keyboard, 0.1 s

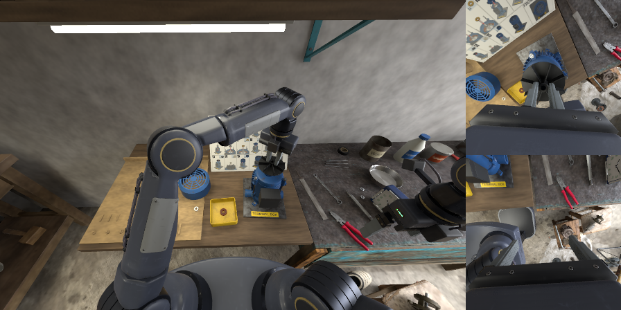R 372 404 133, 0 100 0, 100 0 3, 104. L 145 441 394, 0 100 -1, 82 -1 -57, 21. Base. Camera 1576, 0 73 69, 100 0 0

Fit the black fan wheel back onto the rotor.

L> f3 x10
